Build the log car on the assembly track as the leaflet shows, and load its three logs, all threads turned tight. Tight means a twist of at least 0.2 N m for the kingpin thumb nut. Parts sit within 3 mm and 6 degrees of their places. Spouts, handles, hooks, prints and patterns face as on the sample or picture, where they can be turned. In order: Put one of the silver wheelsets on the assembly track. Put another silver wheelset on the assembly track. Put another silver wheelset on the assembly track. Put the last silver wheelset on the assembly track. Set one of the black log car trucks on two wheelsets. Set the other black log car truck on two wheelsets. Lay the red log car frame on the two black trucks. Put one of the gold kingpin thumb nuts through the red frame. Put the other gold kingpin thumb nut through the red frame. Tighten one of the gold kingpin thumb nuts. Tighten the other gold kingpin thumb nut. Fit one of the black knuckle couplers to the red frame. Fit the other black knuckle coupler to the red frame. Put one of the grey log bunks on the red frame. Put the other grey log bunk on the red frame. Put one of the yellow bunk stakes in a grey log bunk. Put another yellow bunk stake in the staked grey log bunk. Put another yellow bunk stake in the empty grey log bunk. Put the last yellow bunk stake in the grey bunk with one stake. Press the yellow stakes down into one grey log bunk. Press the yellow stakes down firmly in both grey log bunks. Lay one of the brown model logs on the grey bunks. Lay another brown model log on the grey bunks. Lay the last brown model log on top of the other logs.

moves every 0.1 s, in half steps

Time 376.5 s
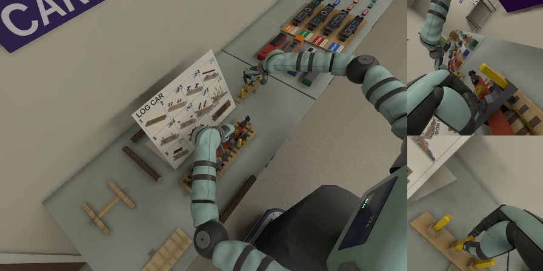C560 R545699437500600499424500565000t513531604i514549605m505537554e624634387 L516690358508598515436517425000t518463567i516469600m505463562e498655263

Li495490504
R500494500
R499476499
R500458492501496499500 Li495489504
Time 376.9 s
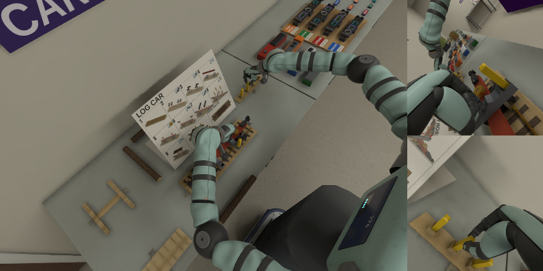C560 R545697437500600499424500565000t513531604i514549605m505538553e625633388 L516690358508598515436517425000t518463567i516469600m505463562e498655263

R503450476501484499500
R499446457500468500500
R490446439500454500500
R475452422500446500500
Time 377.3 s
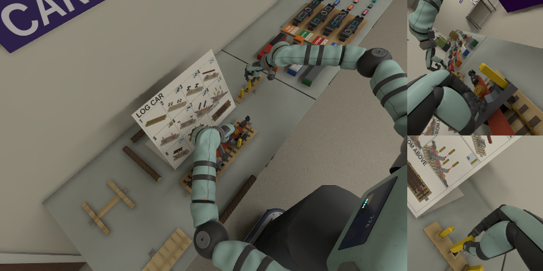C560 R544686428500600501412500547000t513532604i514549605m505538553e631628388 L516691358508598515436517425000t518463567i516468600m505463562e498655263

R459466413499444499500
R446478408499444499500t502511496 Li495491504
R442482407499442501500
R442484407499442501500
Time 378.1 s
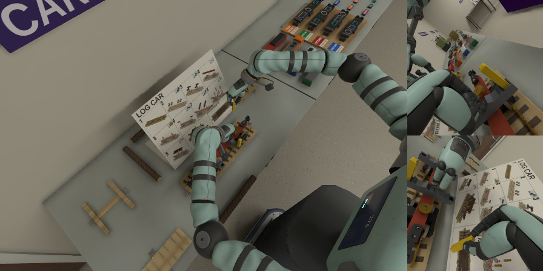C560 R521678388500600501407500463000t513531604i514549605m505538553e614631385 L516691358508598515436517425000t518463567i516469600m505463562e498655263

R443482408500446500500
R449484414499448501500
R457488429499456501500
R467494446500468500500
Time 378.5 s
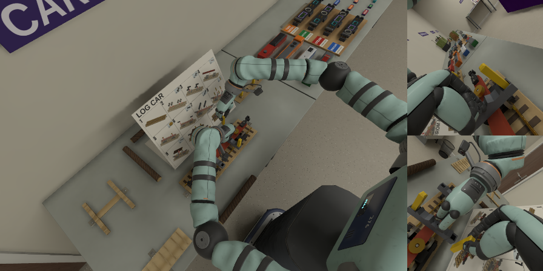C560 R511675372499600501426500433000t513531604i514549605m505538553e597632378 L516690358508598515436517425000t518463567i516469600m505463562e498655263

R482502468500482500500
R492508485500492500500
R499508496
hold
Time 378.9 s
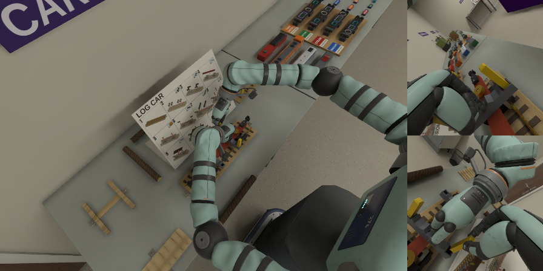C560 R507676365499600501435500424000t513531604i514549605m505538553e593633375 L516690358508598515436517425000t518463567i516469600m505463562e498655263

R501498501500500500500
Li496491504
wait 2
Rt503511496
Li496490504
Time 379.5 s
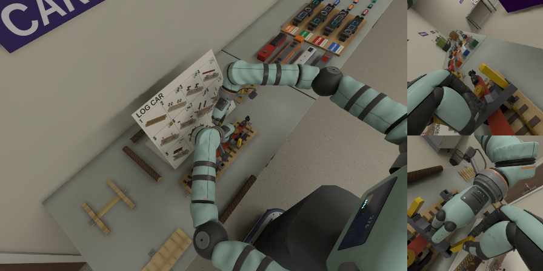C560 R507676365499600501435500424000t513531604i514549605m505538553e592633375 L516690357508598515436517425000t518463567i516469601m505463562e498655263

R501500501
hold
R501498501 Li495489504
hold
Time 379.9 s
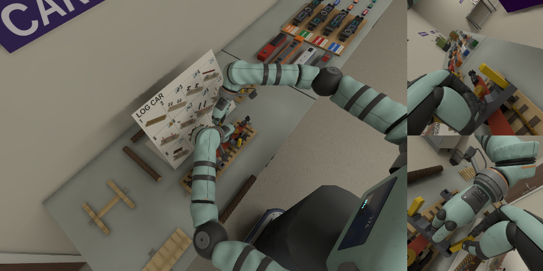C560 R507676366499600501435500424000t515531604i514549605m505538553e593633375 L516690357508598515436517425000t518463567i516468600m505463562e498655263

hold
R501500501497500500500
R501500504494500503500
R500502506491498502500
R500502506491498502500
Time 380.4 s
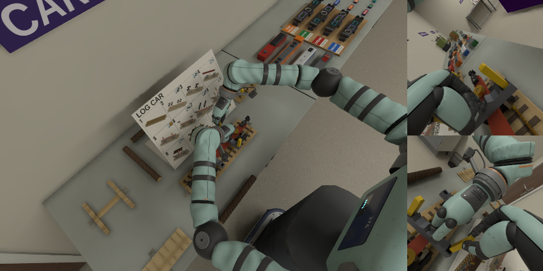C560 R507677366498600497435496424000t515531604i514549605m505538553e592635375 L516690357508598515436517425000t518463567i516468600m505463562e498655263

R501508504494500503500
R501516501
R503522500t500511496 Li496490504
R501522501 Li496491504
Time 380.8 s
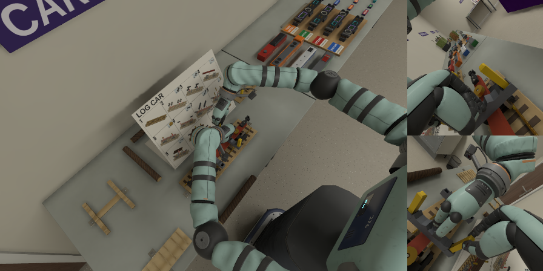C560 R507680367497600494435494424000t514531604i514549605m505538553e592637374 L516690357508598515436517425000t518463567i516468600m505463562e498655263

R500514500
hold
hold
R501498501
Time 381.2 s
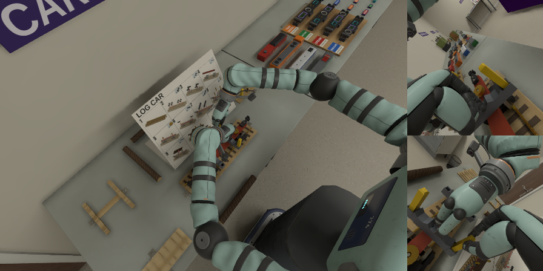C560 R507681367497600494435493424000t514532604i514549605m505538553e592638374 L516690357508598516436517425000t518463567i516468601m505463562e498655263

hold
R500500500
hold
hold
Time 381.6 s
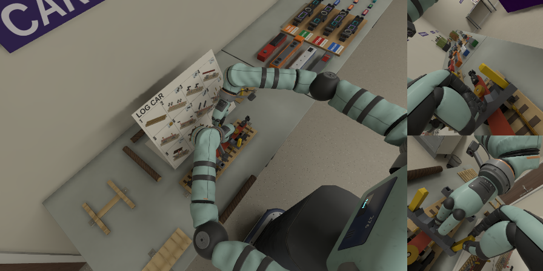C560 R507681367497600494435494424000t514532604i514549605m505538553e592638374 L516690357508598515436517425000t518463567i516468600m505463562e498655263

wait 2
R501498501
hold
R500500500t501506498i501492497 L501504499
R503504500t500501500i500499500 L501488499i496492504
R503504500t500499500i500501500 L499472499
Rt500499500i500502500 L492466488i499498501
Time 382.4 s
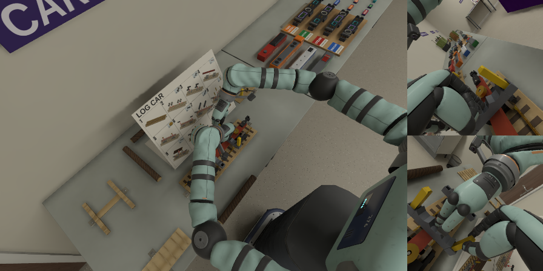C560 R507682367497600494435494424001t514530604i514550606m505538553e592638374 L516688358508598515436517425000t518463567i514460605m505463562e497654262

Rt500498500i500502500 L482468471
Rt500497500i500502500 L464470452
R503490497t500494500i500505500m500499502 L450474440
R503474497t499494500i499505500m500499503 L446478435499502499500
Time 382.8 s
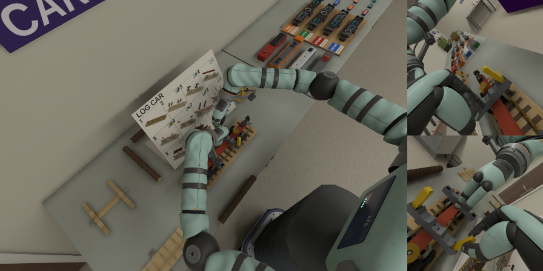C560 R507682367497600494435494424004t514528604i514552606m505538553e593638374 L510683350508598516436517425000t518463567i514460605m505463562e491651254

R504460502500502500500i499503500m500498506 L449482441
R509454510500506500500t499496500i499502500m500499506 L462490456
R519460526500514500500m500499504 L479502474
R533480548500528500500m500500502 L494518487
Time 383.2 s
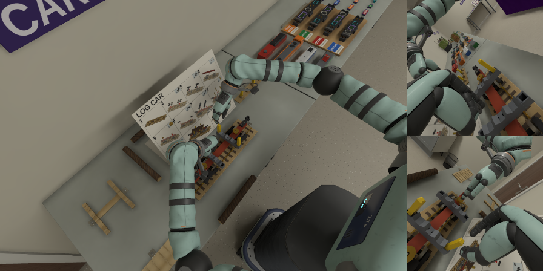C560 R509673370497600495431494428012t513522604i513557606m505536560e596634377 L499680339509598515435517426000t518463567i514460605m505463562e488651245

R544500566500540497500m500500502 L500522497
R549510577500546497500 L503512500
R551514583501548499500e565496527
R553514585501548499500m500501501e564492523
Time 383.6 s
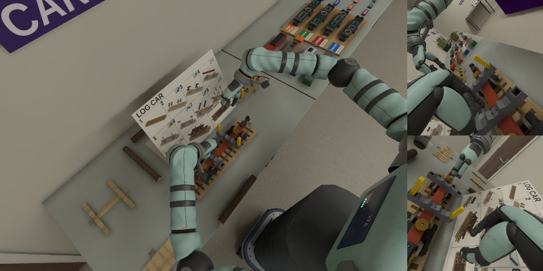C560 R519675387497600496411495455013t512521604i513557606m505536561e611633384 L499684338509598515435517426000t518463567i514460605m505463562e488653245

R553514585501550499500
R551514583501550499500
R551514583501550499500
R551514583501548499500
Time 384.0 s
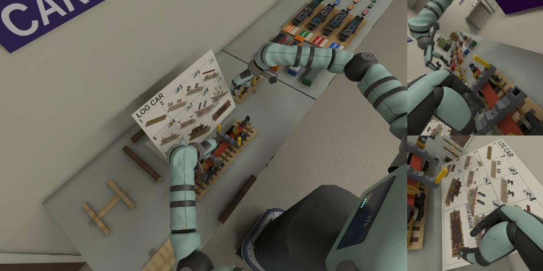C560 R530679406497600498400496491013t512521604i513557606m506536562e624631388 L499684338509598515435517426000t518463567i514460605m505463562e488653245

R551514583500548497500
R551514583500550497500
R550512584503550497500e515488502
R548512583502550496500
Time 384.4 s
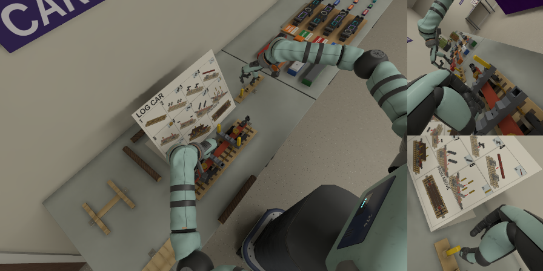C560 R541683425498600499404498529013t512521604i513557606m506536562e630630388 L499684338509599515435517426000t518463567i514460605m505463562e488653245

R549512580500548497500
R546514574501544499500
R539510564501538499500
R529506547501528499500
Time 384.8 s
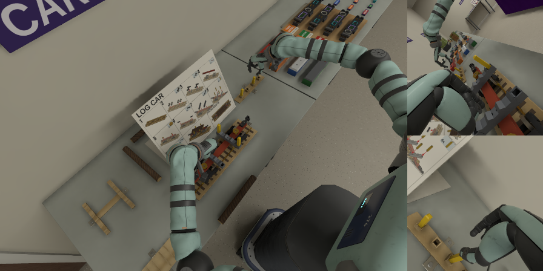C560 R551686443499600499419500559013t512521604i513557606m506536562e631630388 L499684338509599515435517426000t518463567i514460605m505463562e488653245

R519502526501518499500
R508498509501510499500
hold
hold
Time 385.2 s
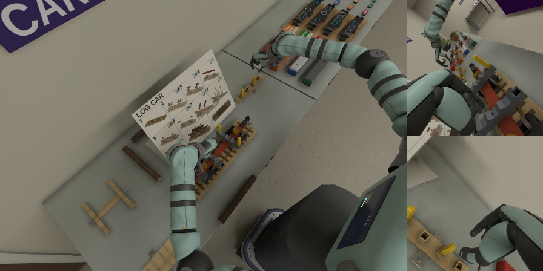C560 R553687447500600500425500566013t512521604i513557606m506536562e630630388 L499684338509599515435517426000t518463567i514460605m505463562e488653245

hold
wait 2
R500496494
R500496492
hold
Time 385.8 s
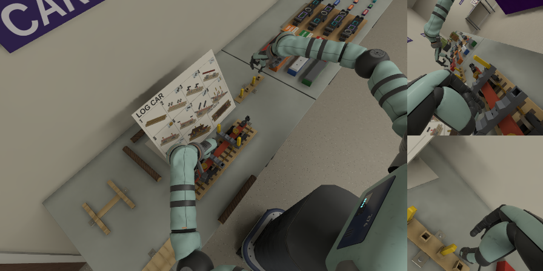C560 R553687446500600500425500566013t512521604i513557606m506536562e630629388 L499684338509599515435517426000t518463567i514460605m505463562e488653245

hold
hold
R500512497500498500500 L500512497
R500528497 L502528496
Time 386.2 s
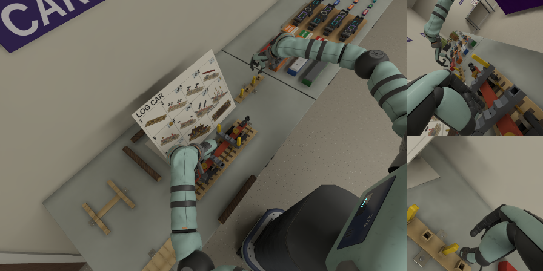C560 R553689446500600499424500565013t512521604i513557606m506536562e630630388 L499686338509599515435517426000t518463567i514460605m505463562e489653245

R500540497 L502528496501498501500
R501544499t500502501i500498500 L500518497
R502538496t501503500i501495499 L500516497
R502526496t501507499i501491498m500500498 L500514497
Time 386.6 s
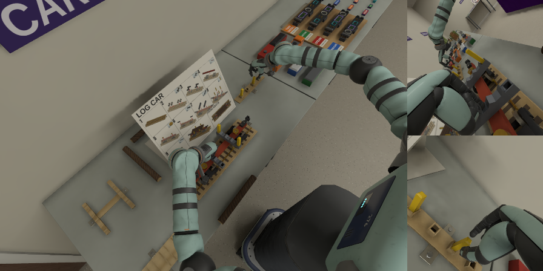C560 R554698446500600500424500565010t513523605i513554605m506537562e628636388 L499690338508598516436517425000t518463567i514460604m505463562e490656244

R500512497t500501500i500499500m500500501 L502514496i500499500
Rm500500501 L500514497
Ri499504501
Rt500502500i500498500
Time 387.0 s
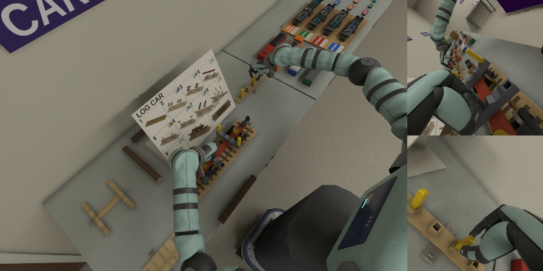C560 R553700446500600500424500565009t513524605i513554605m506537562e628637388 L499690338508598516436518425000t518463567i515461604m505463562e490657244

Rt500505500i500495500
Rt500506500
Rt500505500i501495500
Rt500505500i501495500
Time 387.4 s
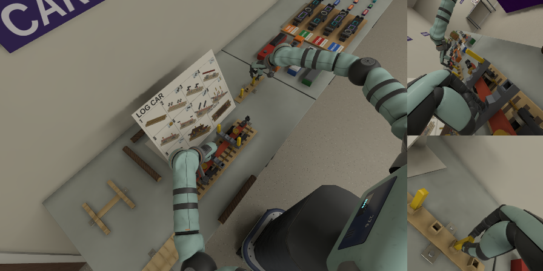C560 R553699446500600500424500565002t513529605i513550606m506537562e627637388 L499690338508598516436518425000t518463567i515461604m505463562e490657244

Rt500501499i500498499
Rt500506498i500494498m500500499
Rt501511496i502490496m500500497
Rt501513495i502488495
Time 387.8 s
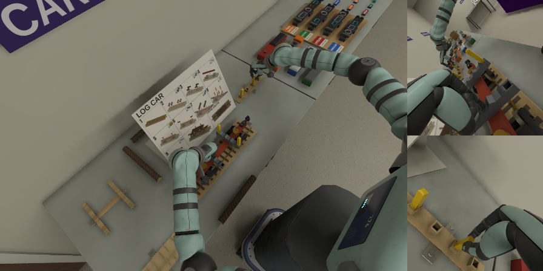C560 R553699446500600500424500565000t513530604i514548605m506537561e627637388 L499690338508598516436518425000t518463567i515462604m505463562e490657244

Rm500500497
Rt501512496i502488496m500500497 Li500497501
Ri502488496
Rm500500497
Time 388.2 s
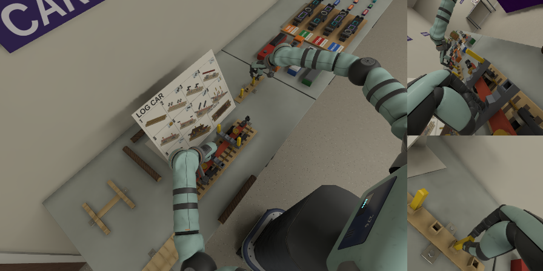C560 R553699446500600500424500565000t513530604i514548605m506537557e627637388 L499690338508598516436518425000t518463567i515461604m505463562e490657244

Li499497501
hold
Ri502488495m500500498
R499498499 Li499496501
hold
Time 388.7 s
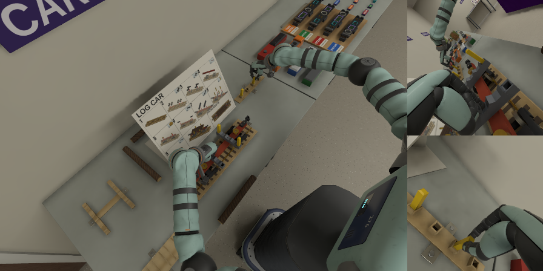C560 R553699446500600500424500565000t513530604i513548605m506537555e627637388 L499690338508598516436518425000t518463567i515461604m505463562e490657244

Rm500501498
Li499497500
hold
R499486499
R499470499
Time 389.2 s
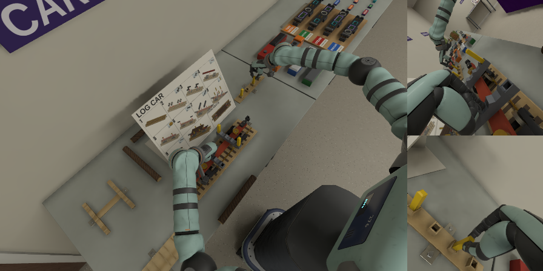C560 R553699446500600500424500565000t513530604i513548605m506538553e627637388 L499690338508598516436518425000t518463567i515461604m505463562e490657244

R501464489500496500500e508476503
R501470472499492499500
R502476449499484499500 Li499496500
R502476425500476500500 Li499496501
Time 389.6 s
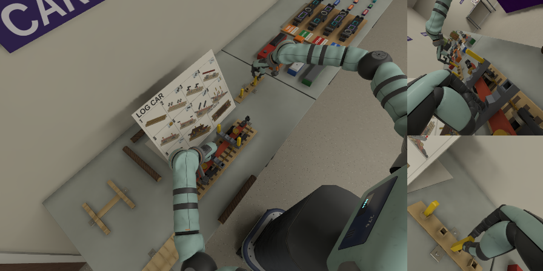C560 R554692438500600500419500558000t513530604i513548605m506538553e633631388 L499690338508598516436518425000t518463567i515461604m505463562e490656244

R501474409500472500500 Li499495501
R503472400500468500500
R504472394499466499500 Li499494501
R502472393497466500500 Li499494501
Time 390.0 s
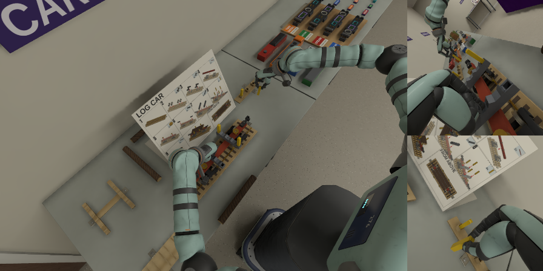C560 R555686416500600501407500537000t513530604i513548605m506538553e644626388 L499690338508598516436518425000t518463567i515461604m505463562e490656244

R502474395497466500500 Li499493501
R502474395499466499500 Li499493501
R502472395499466499500 Li499492501
R501472394497464500500 Li499492501
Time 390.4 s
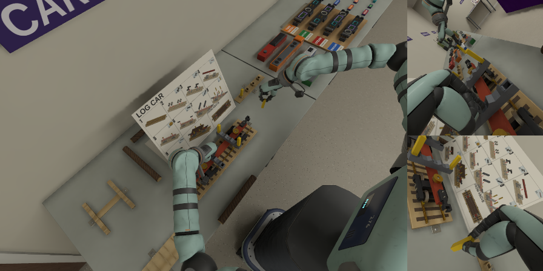C560 R555681394500600501401500513000t513530604i513548605m506538553e649622387 L499690338508598516436518425000t518463567i515460604m505463562e490656244

R494474395497464500500e494484500 Li499491502
R484474396499464499500
R472476398499462499500 Li498490502
R461476400497462500500 Li498490502
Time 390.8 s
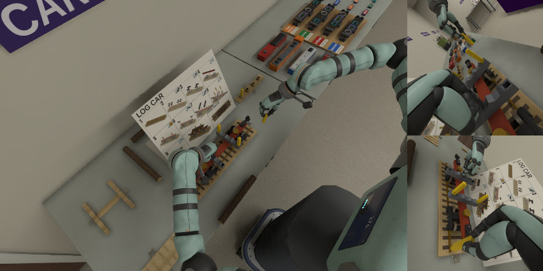C560 R552676374501600501401501488000t513530604i513548605m506538553e646619388 L499690338508598516436518425000t518463567i514460605m505463562e490657244

R452478406497462500500 Li498489502
R443480411500462500500 Li498489502
R434484419500464500500 Li498489502
R427486426499466501500 Li498489502
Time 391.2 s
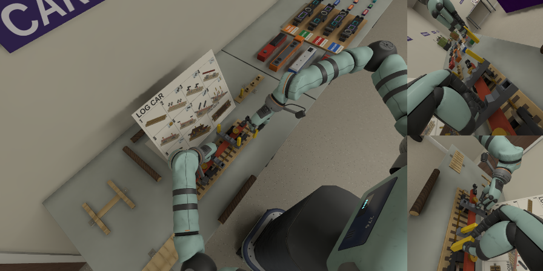C560 R538672352501600501409501458000t513530604i513548605m506538553e629621388 L499690338508598516436518425000t518463567i514459605m505463562e490656244

R421488431499466501500t502513496 Li498489502
R417488435499466501500
R417490438500468500500 Li498488502
R419490438500468500500 Li498488502
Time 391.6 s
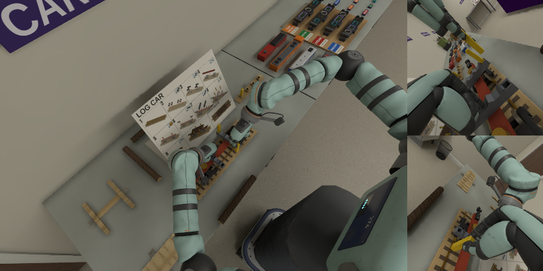C560 R520670338501600501423501436000t513530604i513548605m506538553e606625383 L499690338508598516436518425000t518463567i514458605m505463562e490656244

R430496447499472501500 Li498488502
R445510461500478503500 Li498488502
R466524477500486503500
R486532491 Li498489501
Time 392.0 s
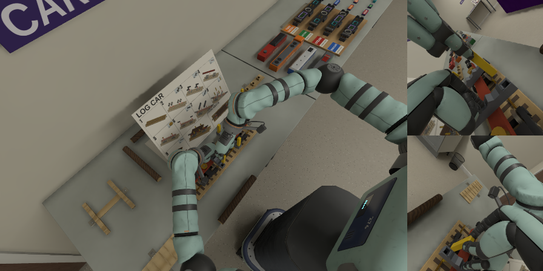C560 R509672330501600500433501425000t513530604i513548605m506538553e591629374 L499690338508598516436518425000t518463567i514457605m505463562e490656244

R497528500 Li498489501
Li498489501
Li498489501
Li498489501
Li498489501
Li498489501
Li498489501
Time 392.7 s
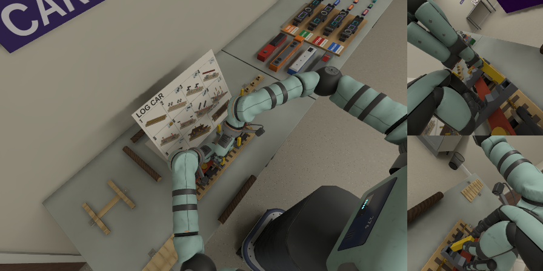C560 R509676329500600500433500426000t513530604i513548605m506538553e590631374 L499690338508598516436518425000t518463567i514458605m505463562e490657244

R503500506 Li498489501
R504500507 Li498489501
Li498490501
hold
hold
